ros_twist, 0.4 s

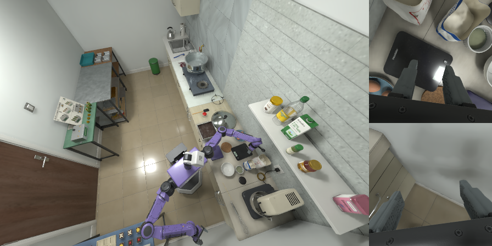R 540 -250 131, 66 14 -74, 21 -98 0, 94. L 342 645 218, 18 -4 -98, -6 -100 3, 44. Base. Camera 220 -124 1553, -40 29 -87, 64 77 -4

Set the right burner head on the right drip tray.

right_twist: {linear: {x: -0.003, y: -0.006, z: 0.000}, angular: {x: 0.00, y: 0.00, z: 0.00}}
right_gripper: {position: 0.094}
left_twist: {linear: {x: 0.005, y: 0.000, z: 0.000}, angular: {x: 0.00, y: 0.00, z: 0.00}}
left_gripper: {position: 0.044}
cmd_vel: {linear: {x: 0.049, y: 0.001}, angular: {z: 0.080}}
